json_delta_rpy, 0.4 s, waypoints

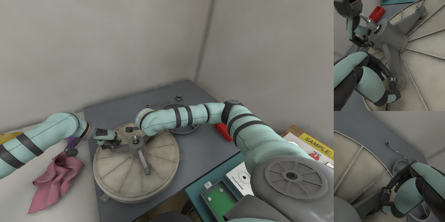R 476 -191 68, 1 0 -100, 83 -56 1, 4, tips 14 26 91, 15 50 92, 6 36 62. L 477 -9 68, 0 -1 -100, 7 100 -1, 4, tips 14 -27 91, 15 -50 93, 5 -37 62. Base. Head -30 38. Camera 118 -43 559, 62 -39 -68, -49 -87 5

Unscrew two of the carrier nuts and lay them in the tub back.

{"right": {"position": {"x": 0.1, "y": -1.3, "z": -0.4}, "rotation": {"roll": 0.3, "pitch": 0.5, "yaw": 24.5}, "grip": 0.00, "thumb": {"thumb_x": 1.1, "thumb_y": 6.8, "thumb_z": -3.3}, "index": {"index_x": 2.0, "index_y": -7.7, "index_z": -4.9}, "middle": {"middle_x": 0.0, "middle_y": 0.0, "middle_z": -3.6}}, "left": {"position": {"x": -0.7, "y": 0.2, "z": 0.1}, "rotation": {"roll": 0.5, "pitch": 0.1, "yaw": 24.5}, "grip": 0.00, "thumb": {"thumb_x": 0.9, "thumb_y": -6.3, "thumb_z": -4.2}, "index": {"index_x": 2.2, "index_y": 8.5, "index_z": -5.8}, "middle": {"middle_x": 0.0, "middle_y": 0.0, "middle_z": -2.4}}, "base": {"forward": 0.0, "left": 0.1, "turn_left": 0.0}, "head": {"pan": -0.1, "tilt": 0.0}}
